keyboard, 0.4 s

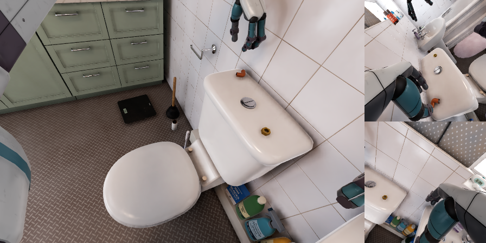R 265 171 77, 0 100 0, 93 0 38, 119, tips 21 -14 152, 30 130 154, 6 130 155. L 232 271 593, 13 98 12, -51 -3 86, 42, tips 22 -27 153, 30 -89 154, 6 -90 155. Camera 749, 6 78 62, 100 -8 0

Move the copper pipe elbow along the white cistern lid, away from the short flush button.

L> a4 r5
